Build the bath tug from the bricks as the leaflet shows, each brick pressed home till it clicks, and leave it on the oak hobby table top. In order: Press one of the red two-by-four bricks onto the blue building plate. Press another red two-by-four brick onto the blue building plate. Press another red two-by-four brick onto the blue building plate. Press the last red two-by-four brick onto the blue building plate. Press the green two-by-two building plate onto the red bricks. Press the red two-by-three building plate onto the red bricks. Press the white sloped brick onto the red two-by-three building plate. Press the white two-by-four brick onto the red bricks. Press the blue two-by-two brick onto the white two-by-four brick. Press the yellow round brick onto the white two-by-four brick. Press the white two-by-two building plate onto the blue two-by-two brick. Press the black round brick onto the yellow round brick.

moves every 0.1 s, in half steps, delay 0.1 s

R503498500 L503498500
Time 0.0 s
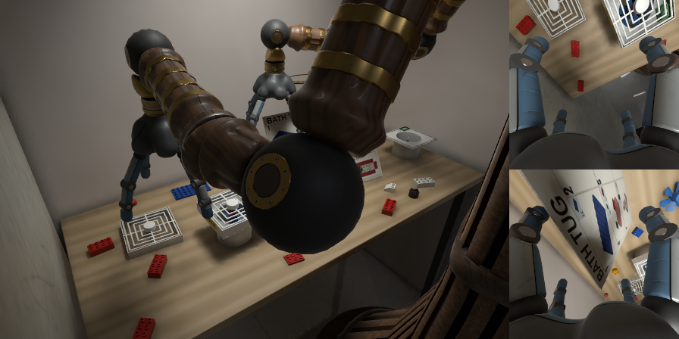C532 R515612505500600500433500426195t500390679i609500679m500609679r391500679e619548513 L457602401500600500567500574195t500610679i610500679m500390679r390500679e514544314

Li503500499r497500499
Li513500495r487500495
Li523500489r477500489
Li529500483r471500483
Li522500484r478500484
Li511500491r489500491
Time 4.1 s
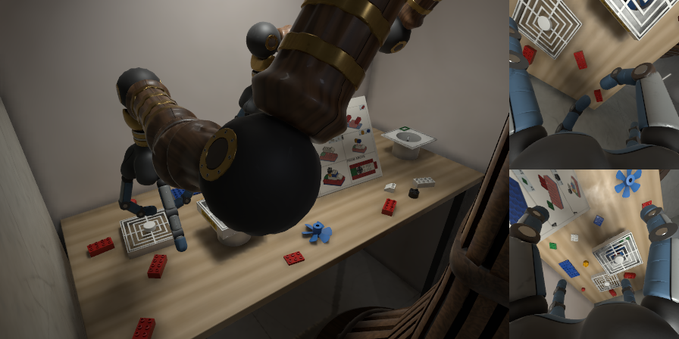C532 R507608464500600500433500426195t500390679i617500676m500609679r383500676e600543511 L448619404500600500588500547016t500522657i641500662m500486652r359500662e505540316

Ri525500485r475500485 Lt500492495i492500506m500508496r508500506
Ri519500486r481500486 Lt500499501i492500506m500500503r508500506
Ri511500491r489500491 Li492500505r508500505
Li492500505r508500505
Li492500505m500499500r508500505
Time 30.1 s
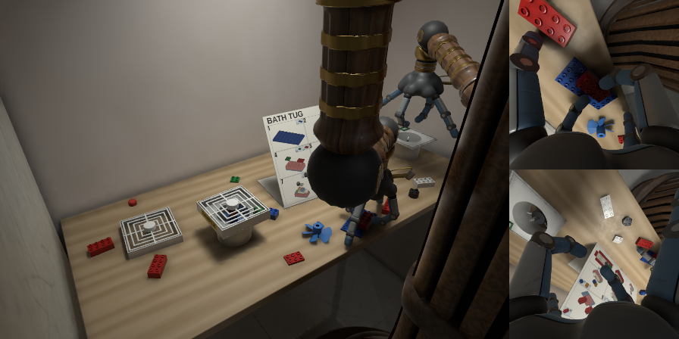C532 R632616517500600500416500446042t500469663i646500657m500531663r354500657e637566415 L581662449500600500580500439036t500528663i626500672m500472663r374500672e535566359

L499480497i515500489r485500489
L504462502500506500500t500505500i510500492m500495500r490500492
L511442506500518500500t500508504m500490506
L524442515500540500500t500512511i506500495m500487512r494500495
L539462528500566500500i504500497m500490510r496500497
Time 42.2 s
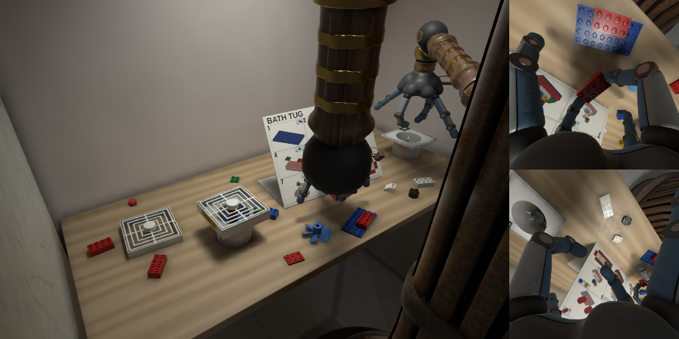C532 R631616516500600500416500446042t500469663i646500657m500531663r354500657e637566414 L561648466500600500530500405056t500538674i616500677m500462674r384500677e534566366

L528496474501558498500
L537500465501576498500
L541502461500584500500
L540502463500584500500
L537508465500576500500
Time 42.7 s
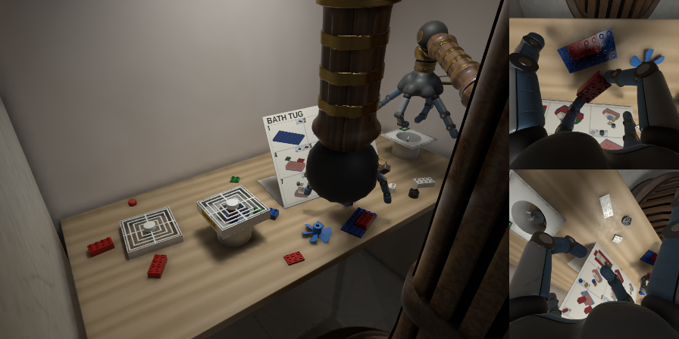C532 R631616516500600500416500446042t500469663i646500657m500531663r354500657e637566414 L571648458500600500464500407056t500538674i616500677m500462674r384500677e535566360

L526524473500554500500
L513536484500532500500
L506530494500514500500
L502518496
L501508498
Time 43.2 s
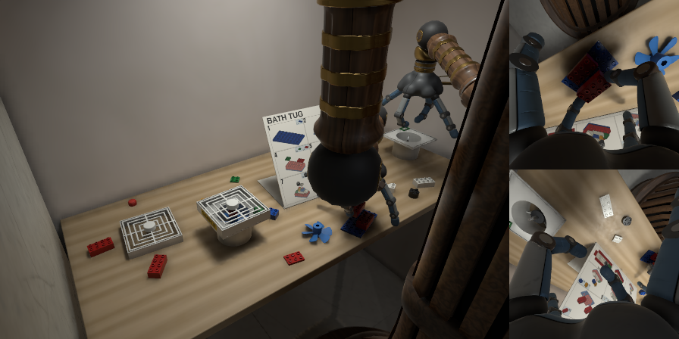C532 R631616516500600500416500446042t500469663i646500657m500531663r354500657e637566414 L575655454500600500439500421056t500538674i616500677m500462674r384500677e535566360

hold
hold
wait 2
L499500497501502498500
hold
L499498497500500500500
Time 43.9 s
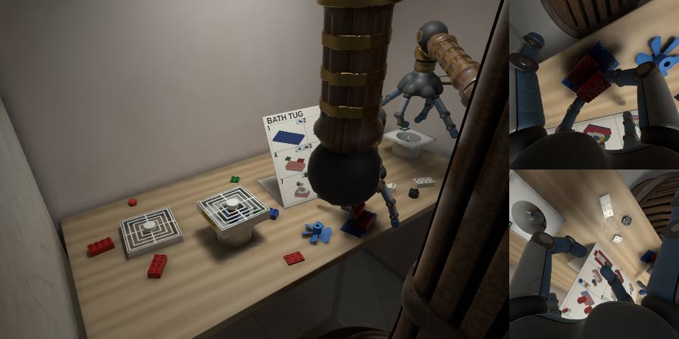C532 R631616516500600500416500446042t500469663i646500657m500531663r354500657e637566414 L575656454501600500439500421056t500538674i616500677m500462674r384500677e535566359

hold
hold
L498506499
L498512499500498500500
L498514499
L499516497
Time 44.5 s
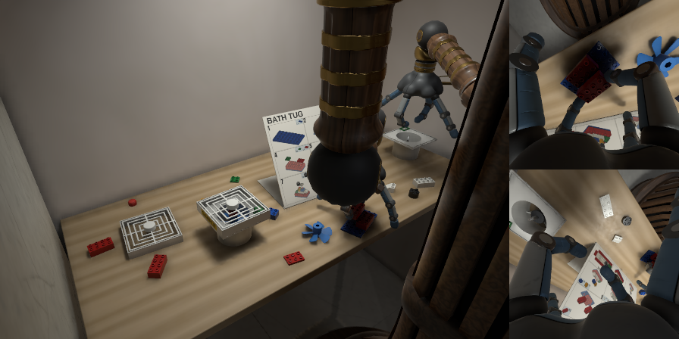C532 R631616516500600500416500446042t500469663i646500657m500531663r354500657e637566414 L575658454500600500440500420056t500538674i616500677m500462674r384500677e535566360

L500516496
L503514495
L502510496
L501506498
L501502498
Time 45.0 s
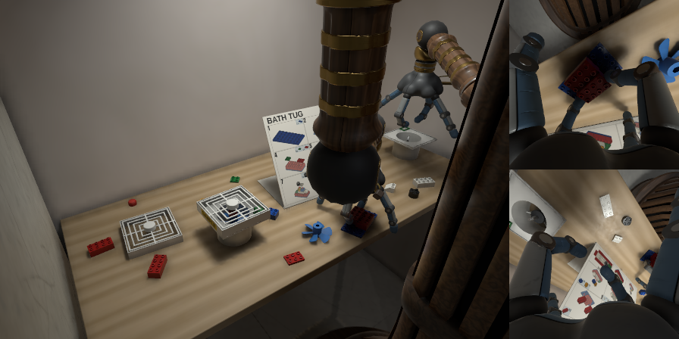C532 R631616516500600500416500446042t500469663i646500657m500531663r354500657e637566414 L575662454500600500440500420056t500538674i616500677m500462674r384500677e535566361

L501500498
L499500497
L497500494
L498502495
L499504497
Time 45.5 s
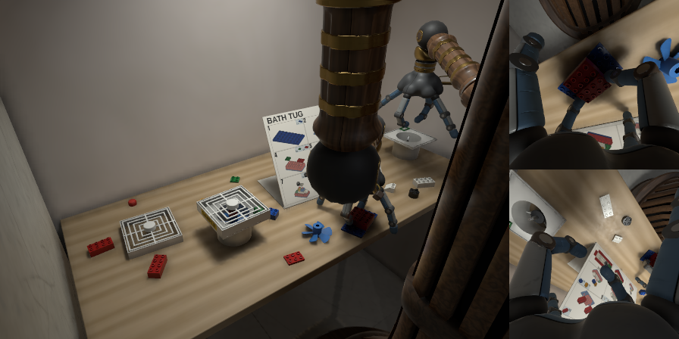C532 R631616516500600500416500446042t500469663i646500657m500531663r354500657e637566414 L575662454500600500440500420056t500538674i616500677m500462674r384500677e535566361

L500512500
L500520500
L500524500
L499528497
L499528497
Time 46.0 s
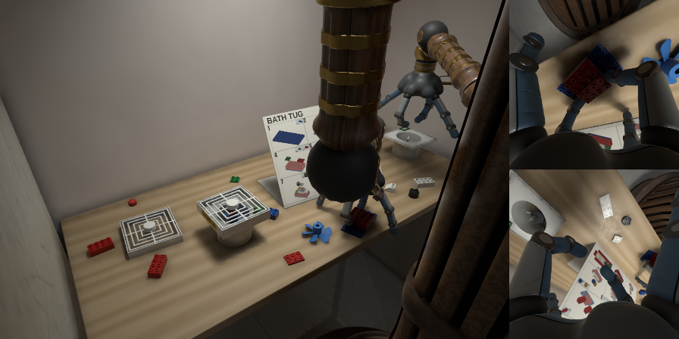C532 R631616516500600500416500446042t500469663i646500657m500531663r354500657e637566414 L575663454499600499440499420056t500539673i616500677m500463672r384500677e535566363

hold
hold
hold
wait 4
L499508497
L499492497
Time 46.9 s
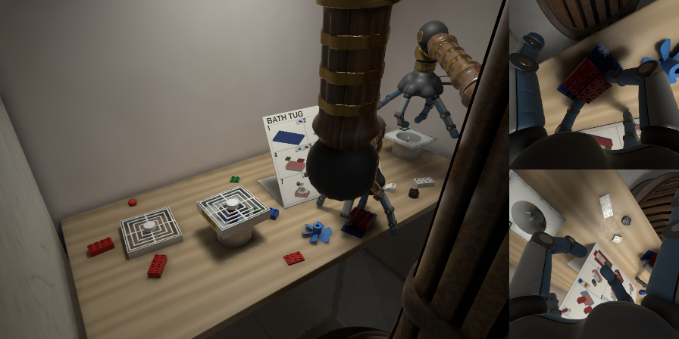C532 R631616516500600500416500446042t500469663i646500657m500531663r354500657e637566414 L575663454499600498440498420056t500539673i616500677m500463672r384500677e535566363

L499482497
L499474497
L499476497
L499482497
hold
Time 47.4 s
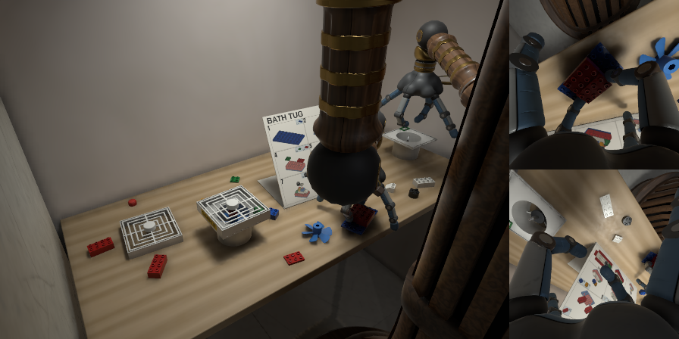C532 R631616516500600500416500446042t500469663i646500657m500531663r354500657e637566414 L575658454500600500440500420056t500539674i616500677m500463672r384500677e535567360

hold
hold
L499498497
hold
hold
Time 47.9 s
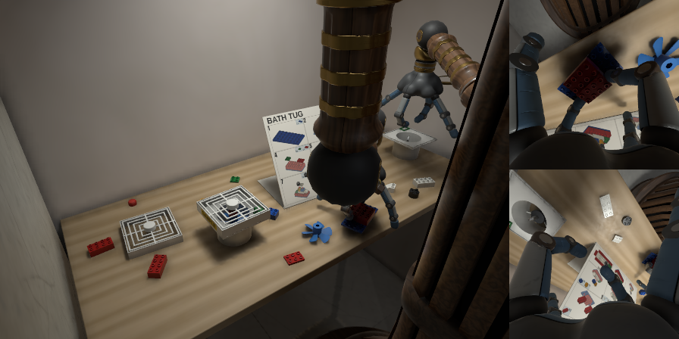C532 R631616516500600500416500446042t500469663i646500657m500531663r354500657e637566414 L575657454500600500440500420056t500539674i616500677m500463672r384500677e535566360

hold
L501510498
L501520498
L499520497t500473485i499500500m501534481r501500500
L499516497
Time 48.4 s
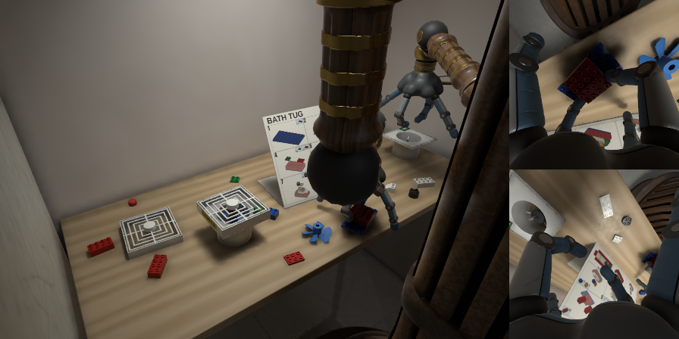C532 R631616516500600500416500446042t500469663i646500657m500531663r354500657e637566414 L575660454500600499440500420056t500539674i616500677m500463672r384500677e535566361

L499512497
L499506497t500480490m500527487
Lt500493497m500510496
Lt500501501m500501500
Lt500502503m500500502
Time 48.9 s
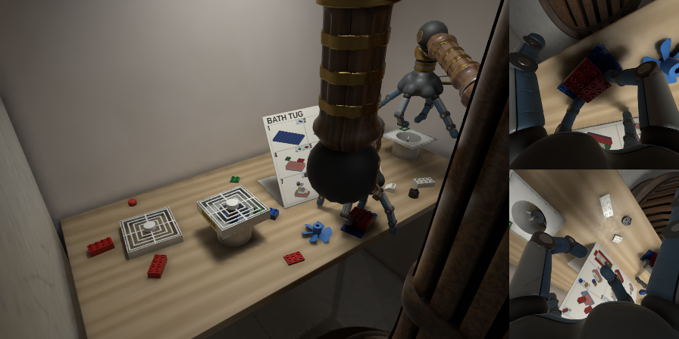C532 R631616516500600500416500446042t500469663i646500657m500531663r354500657e637566414 L575662454500600499440500420058t500539674i615500677m500461673r385500677e535566361

Lt500502504m500500503
Lt500503504m500500504
Lt500507503i506500498m500495503r494500497
Lt500511503i518500491m499490503r484500492
Lt500513502i520500489m499487502r483500491
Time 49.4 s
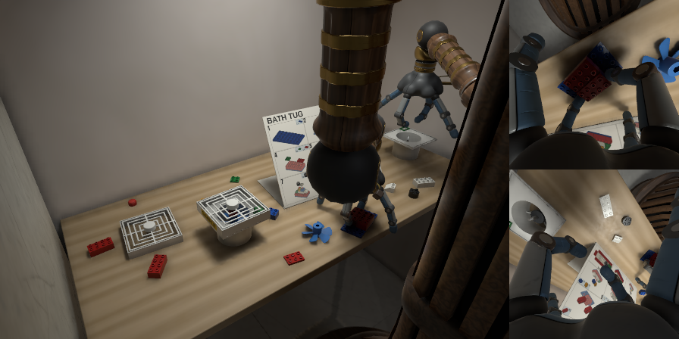C532 R631616516500600500416500446042t500469663i646500657m500531663r354500657e637566414 L575662454500600500440500420062t500542677i619500675m501460677r382500675e535566362

Lt500513503i518500489m499486503r481500488
Lt500504500i514500490m499485503r485500489
Lt500504501i509500492m500486504r489500491
Lt500502500i505500495m500490502r494500495
Li504500496m500490503r496500497
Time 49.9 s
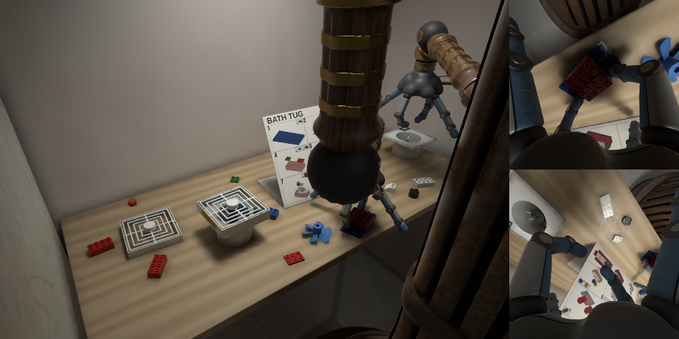C532 R631616516500600500416500446042t500469663i646500657m500531663r354500657e637566414 L575662454501600500440501420078t500550679i642500661m500452678r357500660e535566361

Li505500496m500489503
Lt500503501
Li505500496m500488503
Li502500498
Lm500487503
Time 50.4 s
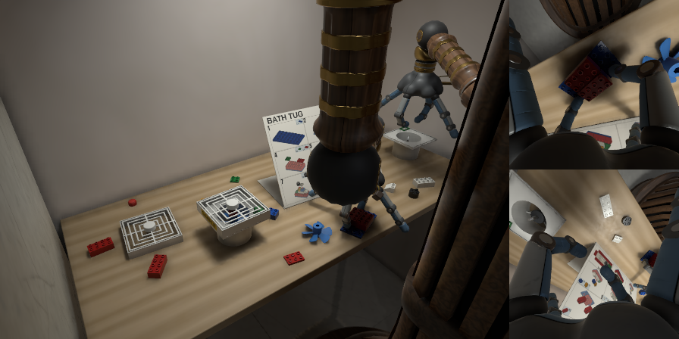C532 R631616516500600500416500446042t500469663i646500657m500531663r354500657e637566414 L575662454501600500440501420078t500550678i646500658m500452678r354500657e535566361

hold
hold
Li503500497m501486504
hold
Lt500504502m501485504
hold
L501506498m501484503
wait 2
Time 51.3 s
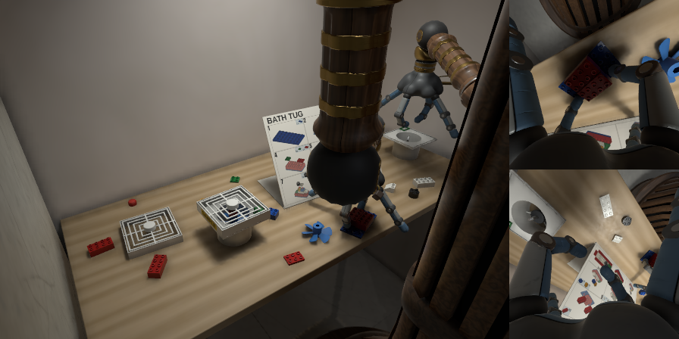C532 R631616516500600500416500446042t500469663i646500657m500531663r354500657e637566414 L575662454501600500440500420078t500550679i644500660m500452678r354500657e535566361

L501504498m501483504
L501492498m501483503
L501478498t500498500i502500498m500494502
L500480496t500490492m500511493
L500488496502500501500t500485486m499517492
Lm500513493
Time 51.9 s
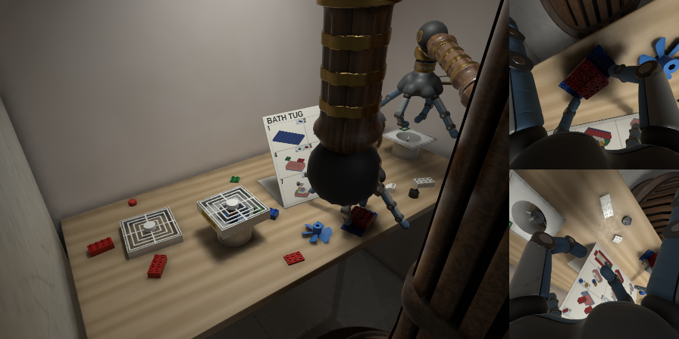C532 R631616516500600500416500446042t500469663i646500657m500531663r354500657e637566414 L575658454500600500440500420072t500543675i643500660m500451677r354500657e535567359

Lt500490491m500508493
L499500497t500490495m500511489
Lt500493497m500512491
Lm500511495
Lt500499500m500510499
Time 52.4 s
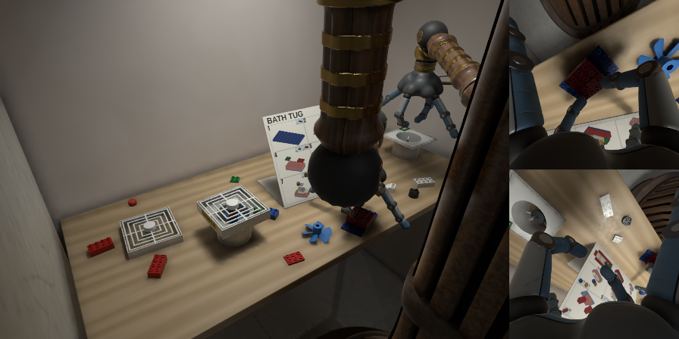C532 R631616516500600500416500446042t500469663i646500657m500531663r354500657e637566414 L575658454500600500440500420040t500528663i643500661m500469663r354500657e535566359

Lt500498501m500512500
Lt500497500m500511500
Lt500496500m500506500
Lt500494499m500504499
Lt500495500
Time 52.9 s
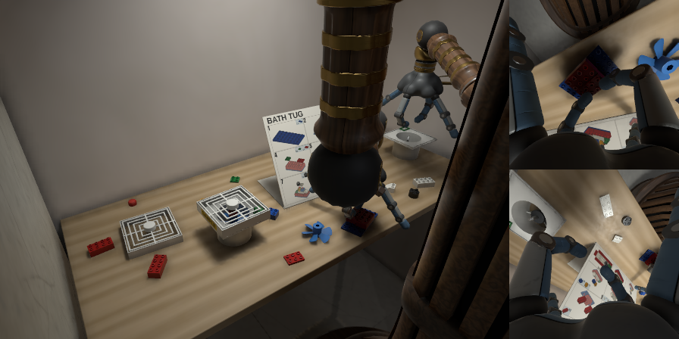C532 R631616516500600500416500446042t500469663i646500657m500531663r354500657e637566414 L575658454500600500440500420022t500524663i643500661m500483663r354500657e535566359

Lt500495500
Lt500495500
Lt500497498m500505497r501500500
Lt500491493i499500500m500515489r504500503
Lt500499501i504500496m500499501r499500499
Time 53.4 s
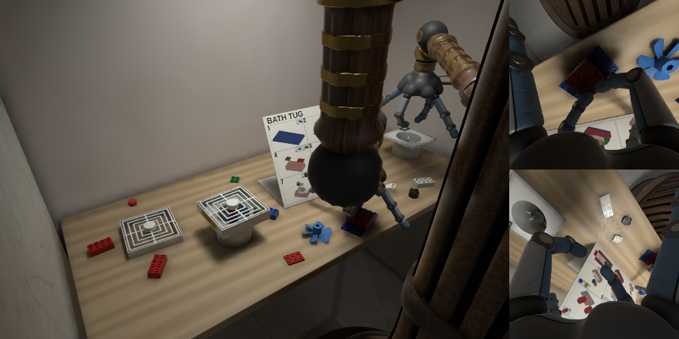C532 R631616516500600500416500446042t500469663i646500657m500531663r354500657e637566414 L575658454500600500440500420010t500516661i642500661m500487661r355500659e535566359

Lt500501503i505500496
Li508500493
Li505500496
Li501500499
L499506497
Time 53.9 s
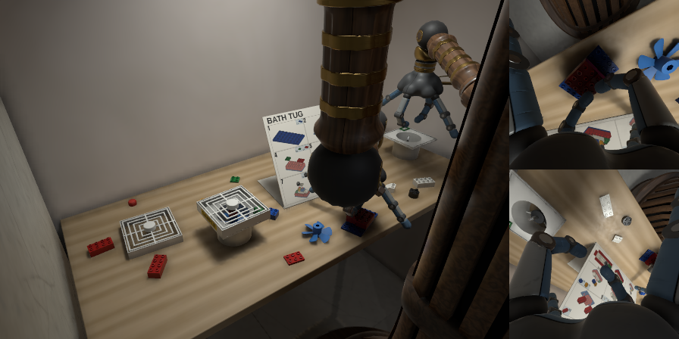C532 R631616516500600500416500446042t500469663i646500657m500531663r354500657e637566414 L575658454500600500440500420011t500515663i646500657m500485663r354500657e535566359

L499512497
L499516497
L500516500500500500500
L499522497
L500530496t500502502m499498502
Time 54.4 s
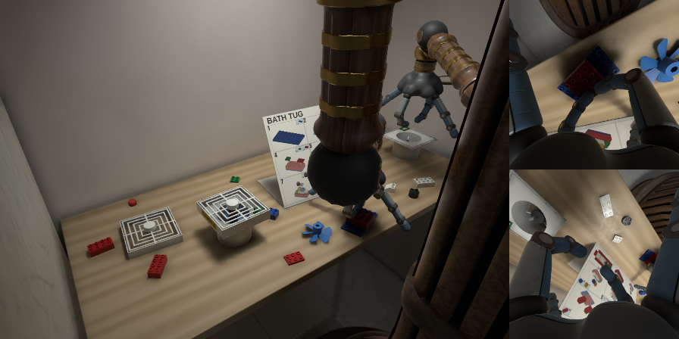C532 R631616516500600500416500446042t500469663i646500657m500531663r354500657e637566414 L575661454500600500440500420008t500514661i646500658m501487660r354500657e535566361

L498526495t500502503m499496504
Lt500504504m499496504
Lt500500501i497500503m499502500r504500504
Lt500496499i493500506m499508496r507500506
L498516495t500495498i493500506m499510494
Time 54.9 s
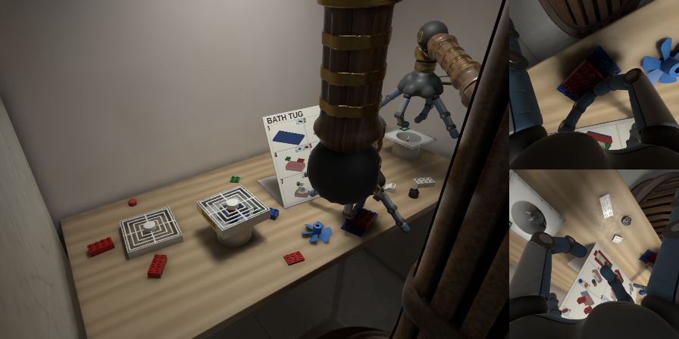C532 R631616516500600500416500446042t500469663i646500657m500531663r354500657e637566414 L575663454500600501440500420000t500510656i643500660m500492655r357500660e535566361

L498496495t500499502i497500502m500503500r502500502
L500476496t500505505i503500497m500494504r497500497
L500468496t500509506i506500494m500488507r495500495
L497468494t500507505i506500495m500490506
L482448491500498500500t500509503m500488504
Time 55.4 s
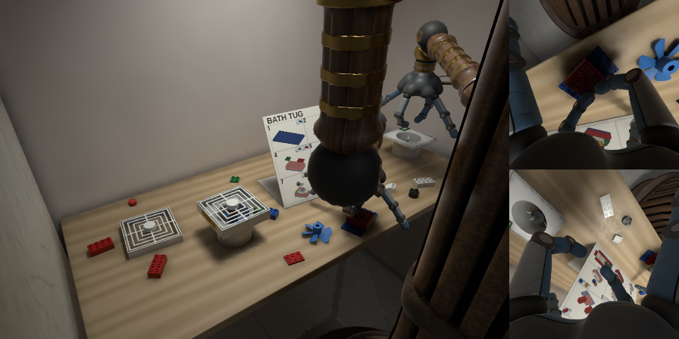C532 R631616516500600500416500446042t500469663i646500657m500531663r354500657e637566414 L575657453500600500440500420013t500517662i645500658m500484661r356500659e535567359

L460424485500494500500t500512501m500487502r498500499
L427410475500490500500t500515501m500484502
L399408464499488502500t500514506m500482509
L384420458499486502500t500514512m500485512e498494440
L380440458499486502500
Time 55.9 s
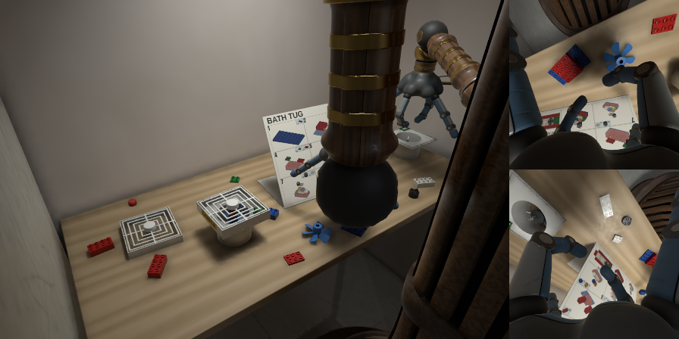C532 R631616516500600500416500446042t500469663i646500657m500531663r354500657e637566414 L553635447501600501447501415057t500538670i646500657m500461671r354500657e536565343

L380466458499486502500
L378486457497484501500
L380496456499484502500t500500499
L380500458499484502500t500500499
L380502456499484502500
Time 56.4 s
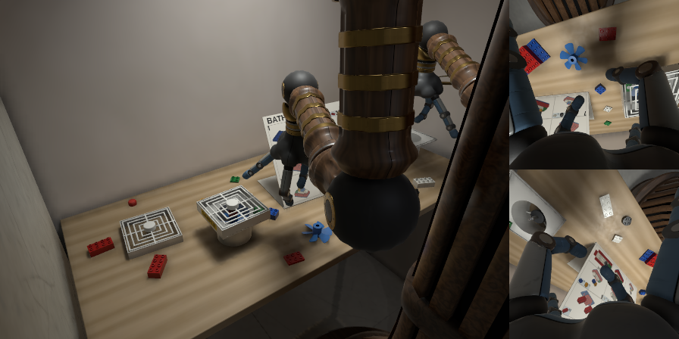C532 R631616516500600500416500446042t500469663i646500657m500531663r354500657e637566414 L520630435501600501460501409065t500542675i646500657m500457675r354500657e538563333

L380500458499486502500
L380500458499486502500
L380500458499484502500
L382500457499484502500
L382500457500486504500
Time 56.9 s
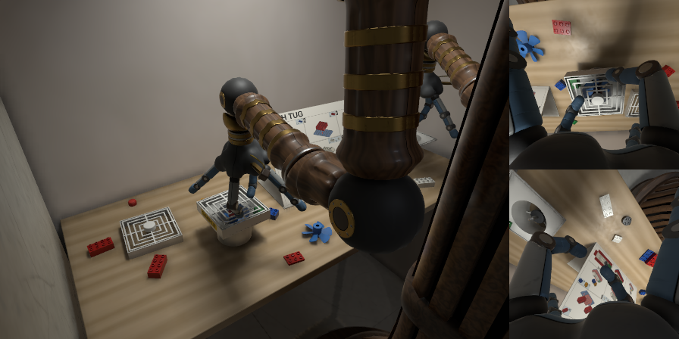C532 R631616516500600500416500446042t500469663i646500657m500531663r354500657e637566414 L487630424501600500473501404065t500542675i646500657m500457675r354500657e538564334

L383500460501486503500
L383504460499484502500
L381520459499484502500
L381538459499486502500
L386556459499486502500
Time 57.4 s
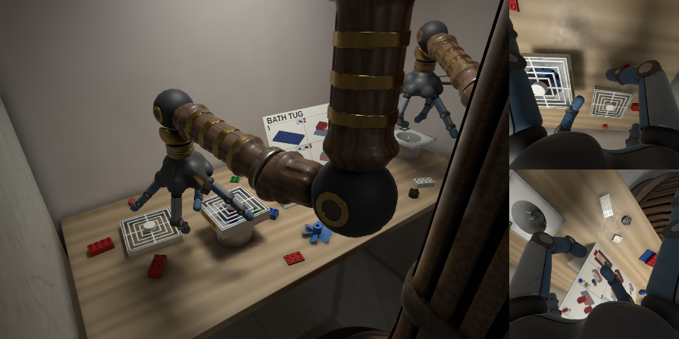C532 R631616516500600500416500446042t500469663i646500657m500531663r354500657e637566414 L454635413502600500487501401065t500542675i646500657m500457675r354500657e533566346

L395564464500486504500
L422564472500490504500
L452558483500494504500
L480540494
L496522498
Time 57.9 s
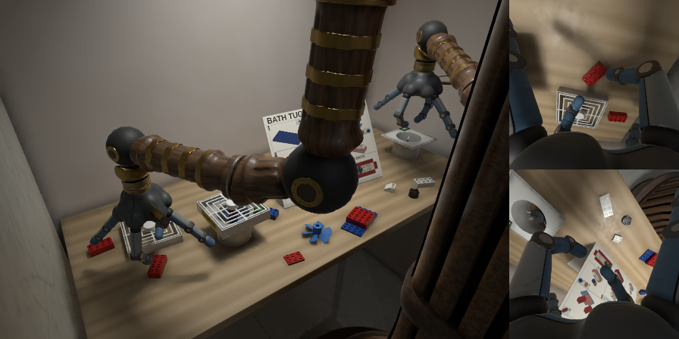C532 R631616516500600500416500446042t500469663i646500657m500531663r354500657e637566414 L436651407501600501495501400065t500542675i646500657m500457675r354500657e526566357

hold
L503502499499500502500
hold
hold
hold
hold
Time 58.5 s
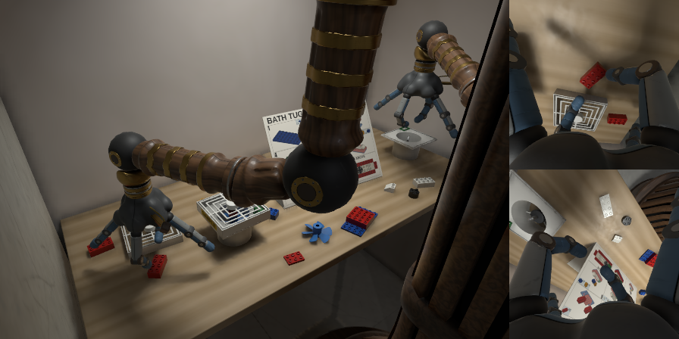C532 R631616516500600500416500446042t500469663i646500657m500531663r354500657e637566414 L436652407500600500495500400065t500542675i646500657m500457675r354500657e526567356

hold
hold
L503498499
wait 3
L501504498
L503510499
L503524499
L502538501
